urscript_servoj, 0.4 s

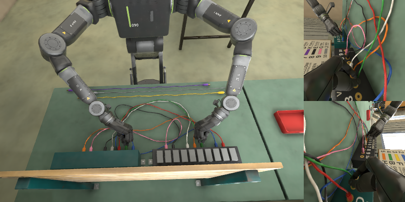R joints 91 29 -126 75 19 5 20, 633 -106 61, 71 2 -70, -2 100 2, 0, tips 18 41 125, 17 51 125, 7 44 72, -10 40 64, -21 39 58. L joints 90 42 -127 66 10 26 21, 637 257 62, 71 -5 -70, 4 100 -2, 0, tips 18 -40 125, 17 -54 126, 7 -44 74, -10 -40 66, -21 -39 59. Torso joints 325. Base. Camera 832 32 809, -50 0 -87, 4 100 -3
servoj([1.5875, 0.5138, -2.1911, 1.3049, 0.3326, 0.0862, 0.3427]) # right
rq_move(255) # right
set_thumb([0.018, 0.041, 0.125]) # right
set_index([0.017, 0.051, 0.125]) # right
set_middle([0.007, 0.044, 0.072]) # right
set_ring([-0.010, 0.040, 0.064]) # right
set_little([-0.021, 0.039, 0.058]) # right
servoj([1.5770, 0.7348, -2.2163, 1.1432, 0.1719, 0.4528, 0.3721]) # left
rq_move(255) # left
set_thumb([0.018, -0.040, 0.125]) # left
set_index([0.017, -0.054, 0.126]) # left
set_middle([0.007, -0.044, 0.074]) # left
set_ring([-0.010, -0.040, 0.066]) # left
set_little([-0.021, -0.039, 0.059]) # left
set_torso([0.325])
set_base([0.000, 0.000, 0.0000])

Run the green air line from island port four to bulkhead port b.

servoj([1.5883, 0.4936, -2.1989, 1.2545, 0.3358, 0.1098, 0.3502]) # right
rq_move(254) # right
set_thumb([0.017, 0.057, 0.119]) # right
set_index([0.020, 0.036, 0.120]) # right
set_middle([0.007, 0.044, 0.068]) # right
set_ring([-0.010, 0.040, 0.060]) # right
set_little([-0.020, 0.040, 0.054]) # right
servoj([1.5660, 0.7076, -2.2089, 1.0862, 0.1757, 0.4736, 0.3775]) # left
set_thumb([0.017, -0.056, 0.119]) # left
set_index([0.020, -0.036, 0.120]) # left
set_middle([0.007, -0.044, 0.069]) # left
set_ring([-0.010, -0.040, 0.061]) # left
set_little([-0.020, -0.039, 0.056]) # left
set_base([0.000, 0.000, -0.0002])
